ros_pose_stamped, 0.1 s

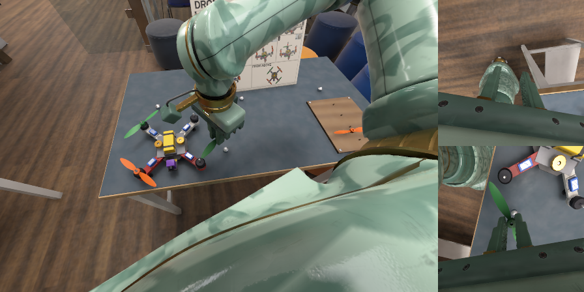R 332 -125 125, 0 -1 -100, 97 24 0, 14. L 375 403 122, 0 0 -100, 75 -67 0, 33. Base. Head -29 60. Camera 150 -32 435, 44 -24 -87, -48 -88 0
right_pose: {position: {x: 0.3315, y: -0.1249, z: 0.1251}, orientation: {x: 0.616, y: 0.788, z: -0.004, w: 0.003}}
right_gripper: {position: 0.0144}
left_pose: {position: {x: 0.3747, y: 0.4035, z: 0.1224}, orientation: {x: -0.913, y: -0.408, z: -0.001, w: 0.002}}
left_gripper: {position: 0.0327}
base: {forward: 0.0000, left: 0.0000, turn_left: 0.000}
head: {pan: -0.498, tilt: 1.050}

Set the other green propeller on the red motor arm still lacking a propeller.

right_pose: {position: {x: 0.3224, y: -0.0775, z: 0.1177}, orientation: {x: 0.588, y: 0.809, z: 0.000, w: 0.002}}
right_gripper: {position: 0.0068}
left_pose: {position: {x: 0.3746, y: 0.4033, z: 0.1224}, orientation: {x: -0.913, y: -0.408, z: -0.001, w: 0.001}}
base: {forward: 0.0000, left: -0.0001, turn_left: 0.000}
head: {pan: -0.496, tilt: 1.049}
